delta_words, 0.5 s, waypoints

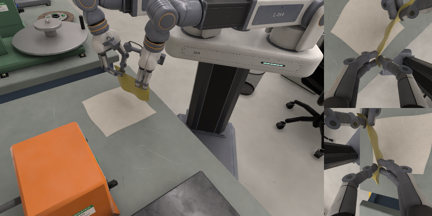R -123 443 625, 33 94 -4, -73 23 -64, 0, tips 0 -9 144, 12 7 146, -12 9 146. L -36 445 564, -20 98 10, 25 -5 97, 0, tips 0 7 145, 12 -8 146, -12 -7 146. Camera 1414, 4 70 71, 100 -6 0

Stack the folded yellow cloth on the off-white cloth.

R left 25 down 48 near 37 tipnear 5 cw 1 tipleft 3t500501500i500500500m500499500 L left 26 down 48 near 37 tipaway 4 cw 1 tipright 2t500498499i500501500m500502499
